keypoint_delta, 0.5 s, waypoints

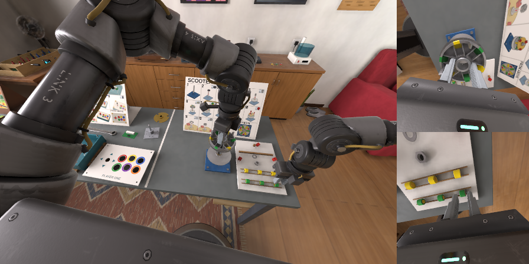R 336 541 212, 0 100 0, 99 0 -13, 21. L 98 408 335, 0 100 0, 53 1 85, 36. Base. Camera 592, 0 75 67, 100 0 0

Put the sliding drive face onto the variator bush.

R498521501501500497501500497 L500542497480500472518501533 B500500500
